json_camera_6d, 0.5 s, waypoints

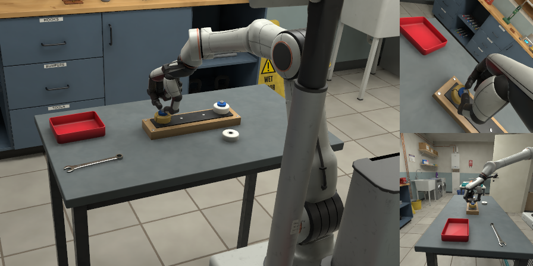R -114 -69 1594, -6 88 47, -66 -39 64, 4, tips 24 49 155, 26 85 157, 9 63 102, -14 58 92, -30 56 83. Camera 791, 6 -87 -49
{"arm": {"position": [-0.114, -0.069, 1.594], "rotation": [-0.750, 0.277, -0.601, -0.659, -0.389, 0.643], "gripper": 0.004, "thumb": [0.024, 0.049, 0.155], "index": [0.026, 0.085, 0.157], "middle": [0.009, 0.063, 0.102], "ring": [-0.014, 0.058, 0.092], "little": [-0.030, 0.056, 0.083]}}

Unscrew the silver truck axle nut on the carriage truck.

{"arm": {"position": [-0.114, -0.069, 1.592], "rotation": [-0.968, 0.072, -0.241, -0.246, -0.475, 0.845], "gripper": 0.003, "thumb": [0.024, 0.049, 0.155], "index": [0.026, 0.084, 0.157], "middle": [0.009, 0.062, 0.105], "ring": [-0.014, 0.057, 0.093], "little": [-0.030, 0.056, 0.084]}}
